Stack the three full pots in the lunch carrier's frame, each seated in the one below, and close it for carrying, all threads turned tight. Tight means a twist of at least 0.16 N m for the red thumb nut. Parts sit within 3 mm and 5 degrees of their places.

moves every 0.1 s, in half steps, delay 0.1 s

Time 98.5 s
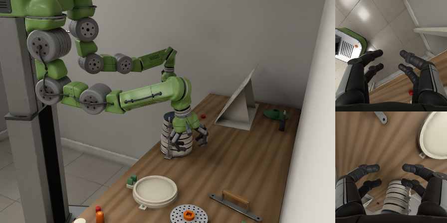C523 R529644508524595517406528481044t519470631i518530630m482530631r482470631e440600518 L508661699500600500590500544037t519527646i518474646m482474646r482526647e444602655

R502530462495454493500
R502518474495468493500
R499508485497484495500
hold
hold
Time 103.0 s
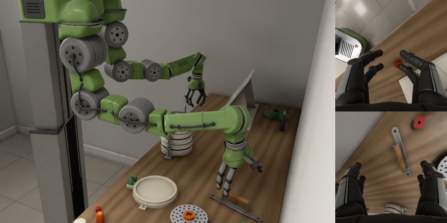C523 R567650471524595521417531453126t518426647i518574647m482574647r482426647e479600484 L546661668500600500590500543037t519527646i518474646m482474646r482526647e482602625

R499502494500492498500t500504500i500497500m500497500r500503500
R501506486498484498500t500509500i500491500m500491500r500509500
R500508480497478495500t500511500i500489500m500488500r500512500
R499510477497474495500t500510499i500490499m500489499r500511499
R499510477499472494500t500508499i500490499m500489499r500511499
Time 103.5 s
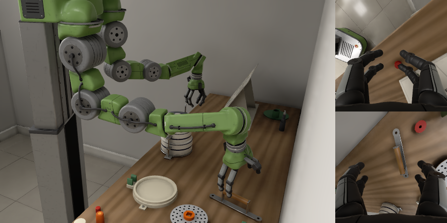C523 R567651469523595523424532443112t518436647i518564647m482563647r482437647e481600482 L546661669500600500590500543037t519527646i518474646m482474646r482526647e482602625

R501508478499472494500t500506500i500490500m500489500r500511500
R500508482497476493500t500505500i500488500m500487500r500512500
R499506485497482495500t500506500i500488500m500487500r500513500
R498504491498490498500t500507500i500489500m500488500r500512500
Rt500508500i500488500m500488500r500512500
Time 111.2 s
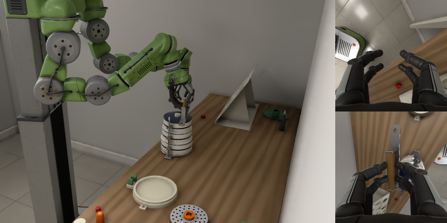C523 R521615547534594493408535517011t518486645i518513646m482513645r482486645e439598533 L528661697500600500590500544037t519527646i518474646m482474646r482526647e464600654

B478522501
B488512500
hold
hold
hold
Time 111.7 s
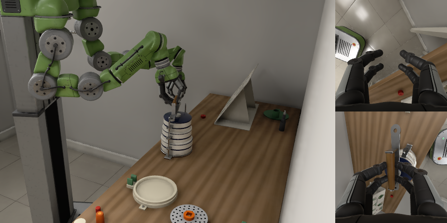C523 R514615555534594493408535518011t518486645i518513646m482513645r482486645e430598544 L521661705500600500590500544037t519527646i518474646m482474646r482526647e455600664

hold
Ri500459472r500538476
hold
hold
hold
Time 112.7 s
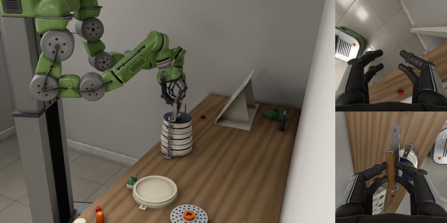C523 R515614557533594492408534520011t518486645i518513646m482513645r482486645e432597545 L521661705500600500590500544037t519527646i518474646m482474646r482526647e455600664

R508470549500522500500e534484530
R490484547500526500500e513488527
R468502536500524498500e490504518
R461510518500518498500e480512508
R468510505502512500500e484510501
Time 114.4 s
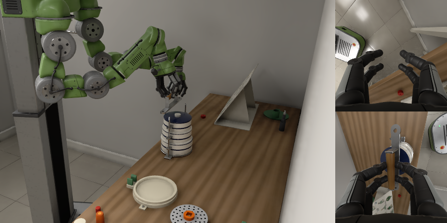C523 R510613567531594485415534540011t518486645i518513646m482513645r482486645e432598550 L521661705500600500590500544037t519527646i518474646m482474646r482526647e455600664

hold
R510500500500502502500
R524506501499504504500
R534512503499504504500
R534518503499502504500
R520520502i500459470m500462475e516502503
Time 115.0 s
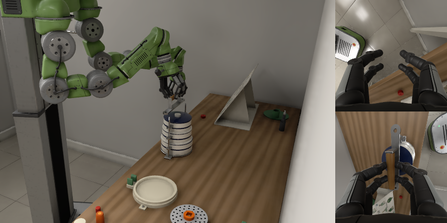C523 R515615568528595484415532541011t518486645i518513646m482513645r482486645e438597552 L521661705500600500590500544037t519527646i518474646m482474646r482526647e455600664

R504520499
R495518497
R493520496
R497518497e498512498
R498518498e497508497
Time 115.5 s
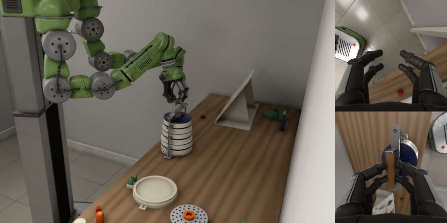C523 R517621568528595484415532541011t518486645i518513646m482513645r482486645e438600552 L521661705500600500590500544037t519527646i518474646m482474646r482526647e455599664

R498510498e500502498
R497504497e502500500
Re502500500
hold
Rt500522489i500467480m500470483r500530484
Rt500508497i500488495m500489496r500511496
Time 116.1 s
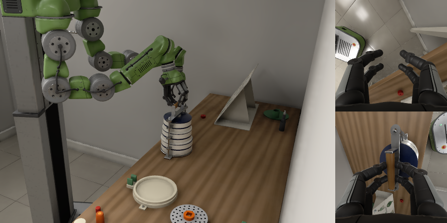C523 R517623568528595484415532541011t518486645i518513646m482513645r482486645e437601552 L521661705500600500590500544037t519527646i518474646m482474646r482526647e455599664

R497496497t500499500i500500501m500500501r500500501
Rt500499500i500501500m500501500r500499500
Rt500498500i500501500m500501500r500499500
Rt500498499i500501499m500501499r500499499
R498496498t500494499i500506499m500506499r500494499
R498482498t500489501i500514500m500513500r500488500
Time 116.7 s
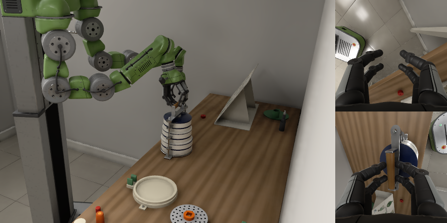C523 R517623568527595484415532541020t518481645i518517646m482517646r482483646e437600552 L521661705500600500590500544037t519527646i518474646m482474646r482526647e455599664

R499466496502502500500t500492501i500512500m500511500
R505448487507512497500t500495501m500507501r500493501
R514442472514524493500i500502500
R526460455524538491500
R535484440533552489500e523504470
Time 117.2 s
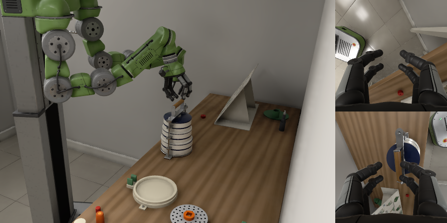C523 R520612563529595489424530557039t518473646i518528646m482528646r482472646e441595550 L521661705500600500590500544037t519527646i518474646m482474646r482526647e455599664

R537502432537558492500e518506463
R533510433536560494500t500499500e518510465 Le502498500
R525520434531562499500
R518528436526564502500
R510536437523564505500
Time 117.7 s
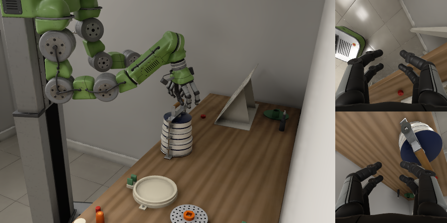C523 R528615547530595500468510594040t518472646i518528646m482528646r482472647e446598541 L521661705500600500590500544037t519527646i518474646m482474646r482526647e455599664

R503546437521564509500
R499550438516564510500
R497550438514566509500
R497550438514566509500
R497550438512566511500
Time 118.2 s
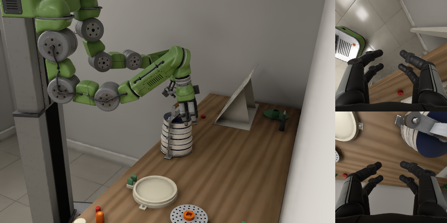C523 R529628531522598501526493596040t518472646i518528646m482528646r482472647e448606535 L521661705500600500590500544037t519527646i518474646m482474646r482526647e455599664

R499550438512566511500e509512477
R499550438510566510500e505500487 Le502508500
R497552438508566510500
R497550438509566508500
R499548438507568508500
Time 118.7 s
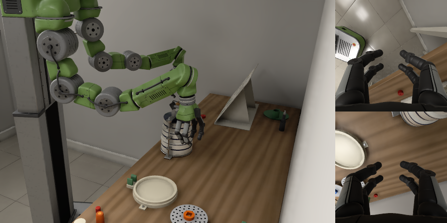C523 R529642515512599499576491564040t518472646i518528646m482528646r482472647e450609529 L521661705500600500590500544037t519527646i518474646m482474646r482526647e455600664

R499550438504566509500
R499548440504564509500
R497544446503560507500
R496532460501546504500
R498522473499530504500
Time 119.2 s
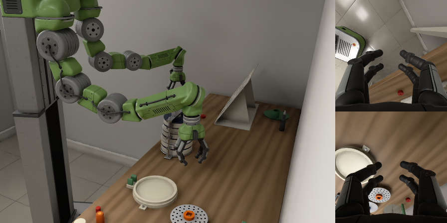C523 R528654501504600499599496516040t518472646i518528646m482528646r482472647e454612523 L521661705500600500590500544037t519527646i518474646m482474646r482526647e455600664

R497508485500514502500
R497502495
Re502512500
hold
hold
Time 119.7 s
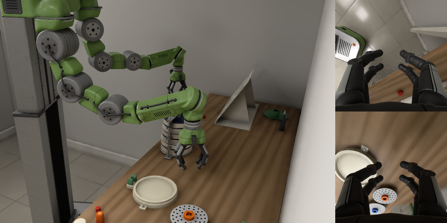C523 R528655500503600498600497509040t518472646i518528646m482528646r482472647e455612522 L521661705500600500590500544037t519527646i518474646m482474646r482526647e455600664

hold
B505495500
B514487500
B525478500
B534470500
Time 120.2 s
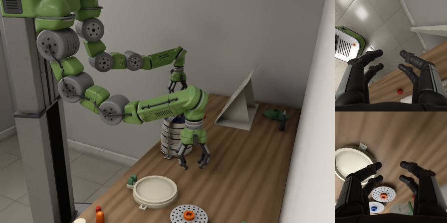C523 R531654498504600497599497510040t518472646i518528646m482528646r482472647e457612520 L523661703501600500590500544037t519527646i518474646m482474646r482526647e457600662

R506508489 B542463499
B547458499
B549457500
B548457500
B545460500
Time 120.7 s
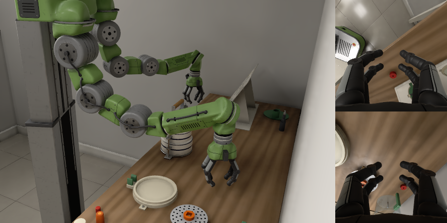C523 R554656474503600498600497509040t518472646i518528646m482528646r482472647e478612500 L547661680500600500590500544037t519527646i518474646m482474646r482526647e478600642

B540465499
B533471500
B524478500
B513488500
hold
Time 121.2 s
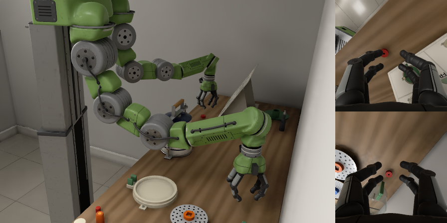C523 R571656457503600499600497509040t518472646i518528646m482528646r482472647e495613482 L564661663500600501590500544037t519527646i518474646m482474646r482526647e496600624

hold
hold
hold
R503504497500502500500
hold
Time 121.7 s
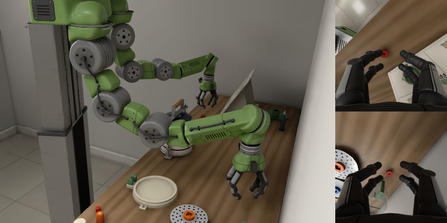C523 R570655459503600498600497509040t518472646i518528646m482528646r482472647e496613481 L563661664500600500590500544037t519527646i518474646m482474646r482526647e497600623

R501502496
hold
hold
hold
R500504490502512500500t500501500i500499500m500499500r500501500 L480498506
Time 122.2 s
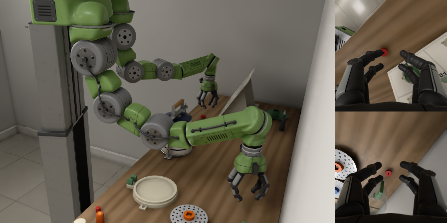C523 R570655458503600498600497508040t518472646i518528646m482528646r482472647e497613481 L563661663500600500590500544037t519527646i518474646m482474646r482526647e497600623

R503514478502522502500t500504500i500494499m500494499r500506499 L463498508
R502518470502532502500t500501500i500499500m500499500r500501500 L457498511
R501518467502534502500t500505499i500492498m500492498r500508498 L461498510
R500516469504532501500t500499501i500502501m500502501r500498501 L474498507
R501514476502526500500 L487500503
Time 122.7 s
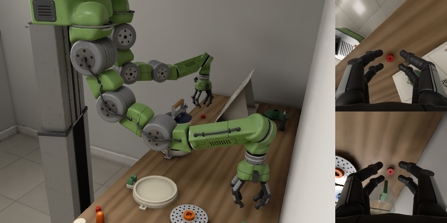C523 R571660451501600500598499483031t518476646i518523645m482522646r482477646e499612477 L555661666500600500590500544037t519527646i518474646m482474646r482526647e491602622

R501508488500516500500t500498501i500504501m500504501r500496501
R499502494
R498498498500502500500 L498498500
hold
R496498499
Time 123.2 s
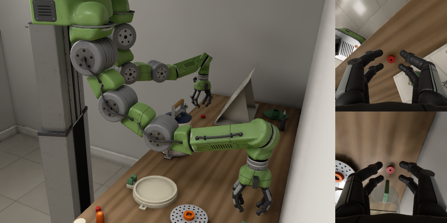C523 R572661449500600500597500475037t518474647i518526647m482526647r482474647e500612476 L555661666500600500590500544037t519527646i518474646m482474646r482526647e491602622

hold
hold
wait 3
R500498502
hold
hold
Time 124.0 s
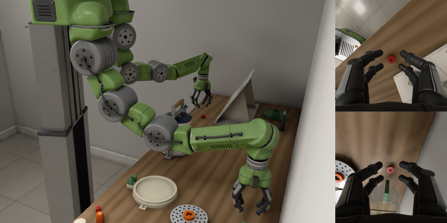C523 R572661450500600500597500475037t518474647i518526647m482526647r482474647e500612476 L554661666500600500590500544037t519527646i518474646m482474646r482526647e491602622

hold
R495512497 L499512496
R493526494 L502524492
R492540490 L504540489500498500500
R494546490 L506546489
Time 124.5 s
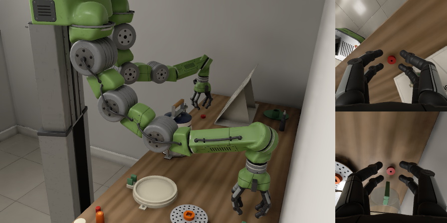C523 R571665449500600500597500475037t518474647i518526647m482526647r482474647e499613476 L555665665500600500590500544037t519527646i518474646m482474646r482526647e491603622

R493548492500498500500 L504546491
R495540497 L501536494
R496528499 L499528496
R498520500 L497520497
R498512500 L496510499
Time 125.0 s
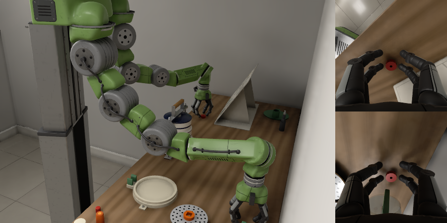C523 R570675448500600500597500476037t518474647i518526647m482526647r482474647e498615476 L556675663500600500590500544037t519527646i518474646m482474646r482526647e491608621

L498504500
hold
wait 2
Lm500508501r500492501
Lm500516495r500483495
Lm500516495
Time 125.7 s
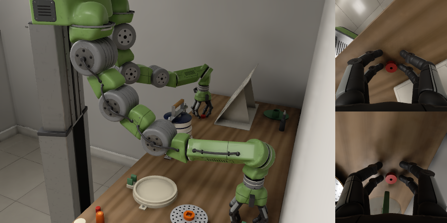C523 R570676448500600500597500476037t518474647i518526647m482526647r482474647e498616476 L556676663500600500590500544037t519527646i518474646m482477647r482523647e491608621

Lm500516494r500484494
Lm500516494r500484494
Lr500484494
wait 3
Rm500492502r500508502
Rm500483495r500517495
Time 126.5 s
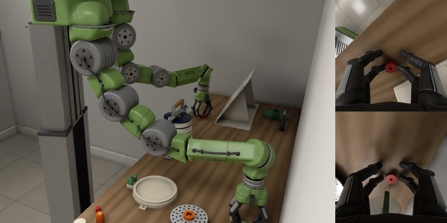C523 R570676448500600500597500476037t518474647i518526647m482526647r482474647e498616476 L556676663500600500590500544037t519527646i518474646m482481645r482519646e491608621

Rr500517495
Rm500484494r500516494
Rm500484494r500516494
Rm500484494
hold
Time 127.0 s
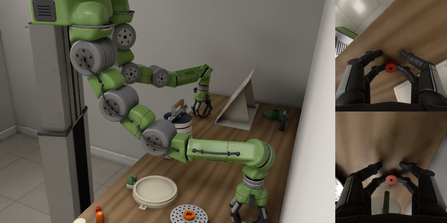C523 R570676448500600500597500476037t518474647i518526647m482518645r482481646e498616476 L556676663500600500590500544037t519527646i518474646m482481645r482519646e491608621

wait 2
R498484500 L498484500
R498466502 L498466498
R496446511498490500500 L503444488503504497500
R493438525494476499500 L504434472504508493500
R491440541489456496500 L512436445507516487500
R490454557485442495500 L519446422512524482500
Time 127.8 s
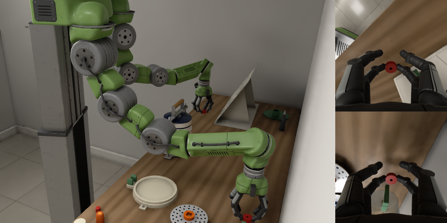C523 R570665451502600497599498487037t518474647i518526647m482518645r482481646e496616479 L557665660504600502591495541037t519527646i518474646m482481645r482519646e488607617

R488462565485434493500 L524452409512526480500
R488464565486432491500 L526452407511526480500
R488466565486434489500 L528452408508528483500
R488466565488434489500 L528452408505528487500
R488464565490432488500 L528452410502528492500
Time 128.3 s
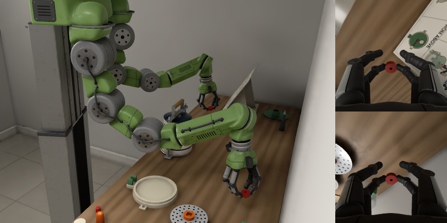C523 R568655468515598488589492545037t518474647i518526647m482518645r482481646e486621489 L565652637522597509596477517037t519527646i518474646m482481645r482519646e480609605

R488464563494432489500 L528452410498528500500
R490464563498432491500e484506509 L528450410496528507500e532460484
R490462563499432496500 L530450410497526512500
R492462564500432500500 L530450410496526518500
R490464563501432506500 L530452410497528524500
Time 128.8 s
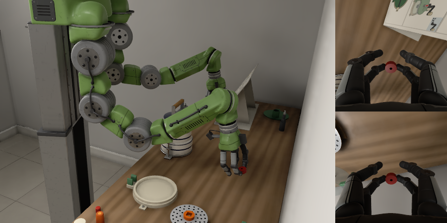C523 R566645485528596497545489588037t518474647i518526647m482518645r482481646e480621493 L572640613519598503598481493037t519527646i518474646m482481645r482519646e489599600

R490462563500432510500 L528454416497526524500
R492462564497432514500 L524458425500522520500
R492462564495432515500 L516468444499516514500
R490462563493432515500 L508478465500512510500
R490462565491432514500 L501488484
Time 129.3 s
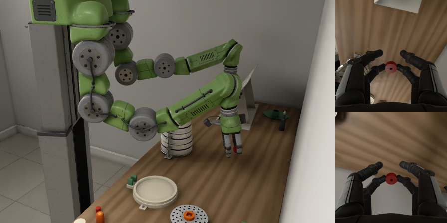C523 R564636502515598509487493599037t518474647i518526647m482518645r482481646e486608497 L578630594502600500597498474037t519527646i518474646m482481645r482519646e502585594

R490462565489432514500 L499494494
R490462563487436512500 L498498500
R492468558488442510500
R493476543490454506500
R494484527493470503500
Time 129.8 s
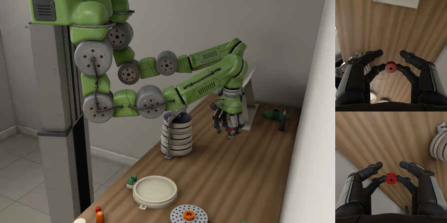C523 R562628517501600502437499577037t518474647i518526647m482518645r482481646e490592504 L579629593500600500596500473037t519527646i518474646m482481645r482519646e503584594

R495492513498484502500
R497496503
hold
hold
hold
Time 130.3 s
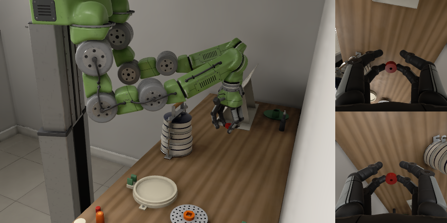C523 R562626520500600501429499570037t518474647i518526647m482518645r482481646e490590505 L579629593500600500596500473037t519527646i518474646m482481645r482519646e503584594

R498498500498500500500
B493501500
B481504500
B467508500
B455511500
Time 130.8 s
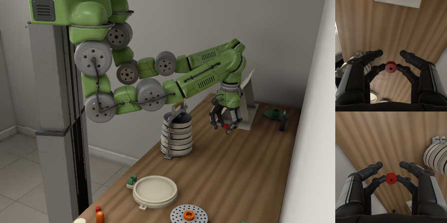C523 R559627521499600500429499570037t518474647i518526647m482518645r482481646e487590506 L576630594500600501596500473037t519527646i518474646m482481645r482519646e500584595

B445513501
B439514501
B437514501
B439514500
B443513500
